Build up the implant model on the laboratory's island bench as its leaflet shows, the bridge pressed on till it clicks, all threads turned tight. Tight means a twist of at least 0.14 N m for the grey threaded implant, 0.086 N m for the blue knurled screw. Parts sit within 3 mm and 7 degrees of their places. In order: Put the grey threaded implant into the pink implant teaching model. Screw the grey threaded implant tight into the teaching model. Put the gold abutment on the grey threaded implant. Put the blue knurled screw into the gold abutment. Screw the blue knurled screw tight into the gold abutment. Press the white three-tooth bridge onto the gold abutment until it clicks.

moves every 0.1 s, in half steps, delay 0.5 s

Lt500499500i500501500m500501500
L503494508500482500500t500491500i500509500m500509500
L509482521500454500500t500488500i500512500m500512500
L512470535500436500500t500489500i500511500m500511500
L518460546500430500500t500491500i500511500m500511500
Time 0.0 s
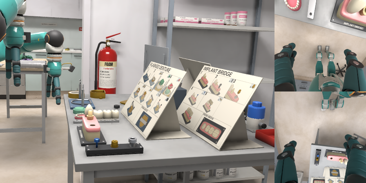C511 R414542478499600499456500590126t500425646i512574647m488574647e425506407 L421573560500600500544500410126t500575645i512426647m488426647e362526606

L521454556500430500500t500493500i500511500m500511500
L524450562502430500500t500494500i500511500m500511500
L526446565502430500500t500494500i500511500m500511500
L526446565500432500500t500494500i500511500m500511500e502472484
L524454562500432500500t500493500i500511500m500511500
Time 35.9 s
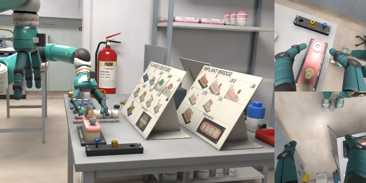C511 R437542439499600500491500600126t500425646i512574647m488574647e422506368 L462574529524580445413492451076t500534646i512456647m488425646e392532612

hold
L498496502500496500500t500496500i500504500m500506501
L495484509506472503500i500512500m500514501
L490468519513446508500t500497500m500513501e484478498
L484450530516434512500i500512500m500512500
L480438537514432512500i500505500m500511500
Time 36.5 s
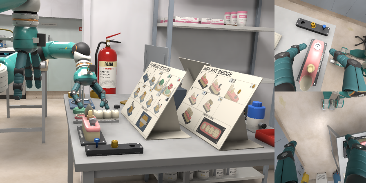C511 R437542439499600500491500600126t500425646i512574647m488574647e422506368 L461572530524580445413492451076t500534646i512456647m488424646e391531612

L479432545512432515500i500504500m500511500
L480426549510432517500m500511500
L482422549508432519500m500511500
L487432540506432519500m500511500
L504482500505432522500m500511500e560470466
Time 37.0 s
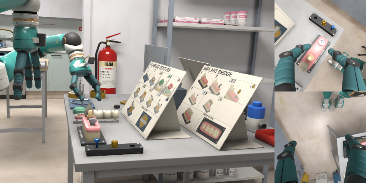C511 R437542438499600500491500600126t500425646i512574647m488574647e422506368 L458562537537587467444493418058t500530646i512469647m488442647e388527612

L523540459503432522500m500512500e585474453
L533568440500432520500m500512500e596484444
L533574440496432519500t500498499i500502499m500500499e588494445
L531574442494432519500t500492498i500506498m500502499e580500444
L529572444492430517500t500499500i500501500m500501500
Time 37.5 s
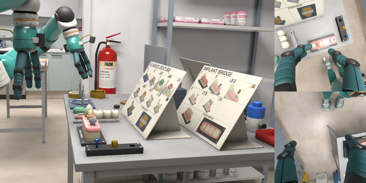C511 R436542439499600500491500600126t500425646i512574647m488574647e422506368 L454547547533594496504494400049t500530646i512470647m488458647e396520606

L526564450490432515500t500495499i500504499m500508499
L523556459488432514500t500504501i500497501m500505500
L515546474485432512500
L508532487485436510500
L503516496489460505500
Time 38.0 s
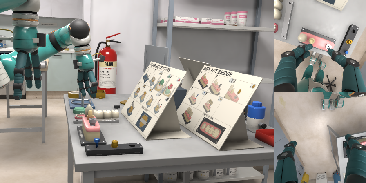C511 R437543439499600499491500600126t500425646i512574647m488574647e422506368 L463566531513599508564498423039t500526644i512474646m488466646e419519592

L502504498
L500500500
L500500500500500500500
L500502500
L500512500
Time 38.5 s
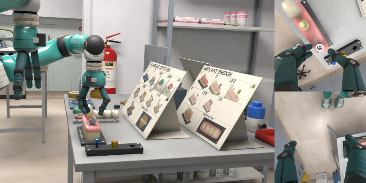C511 R437542439499600500491500600126t500425646i512574647m488574647e422506368 L466576525500600500595500468041t500529645i512471647m488471646e426523588

L498522500e500504502
L498526500e500504502
L500524500e500504502
L500520500
L500514498
hold
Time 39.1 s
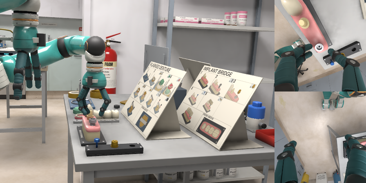C511 R437542439499600500491500600126t500425646i512574647m488574647e422506368 L466578525500600500595500468041t500530645i512471647m488471646e426524588

hold
hold
L500500502500498500500t500495500i500505500m500504500
L500500502500492500500
L500500500500476500500t500495500i500505500m500504500
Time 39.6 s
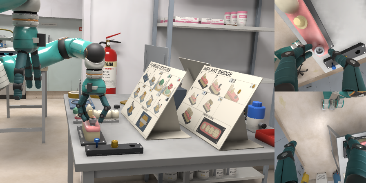C511 R437543439499600500491500600126t500425646i512574647m488574647e422506368 L466583525500600500595500468041t500530645i512471647m488471646e426525588

L500500500500458500500i500503500m500504500
L500500502500428500500t500496499i500504499
L500500502500404500500t500499500i500501500
L498500502500392500500e494482497
L498498502500390500500t500501500
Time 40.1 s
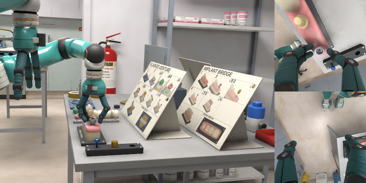C511 R437542439499600500491500600126t500425646i512574647m488574647e422506368 L466583525500600500598500481032t500525645i512476647m488474646e426525588

L498498502500390500500t500501500
L500500500500390500500
L498500500500390500500e496486497
L498500500500392500500
L498500500500406500500
